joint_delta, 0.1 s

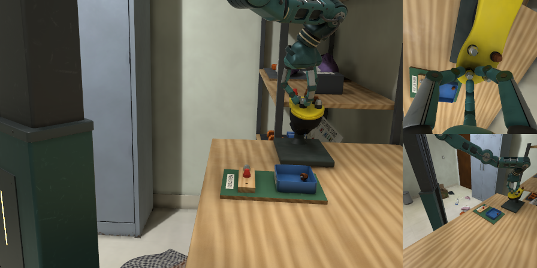R joints 17 56 32 31 -107 50, 619 -106 1007, 13 -3 -99, 42 -91 8, 23, tips 0 -20 152, 17 10 152, -17 10 152. Torso joints 814. Base. Camera -434 -690 1207, 71 66 -25, 68 -73 1

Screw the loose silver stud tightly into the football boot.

R500496509502498507494t500505500i497498500m504498500
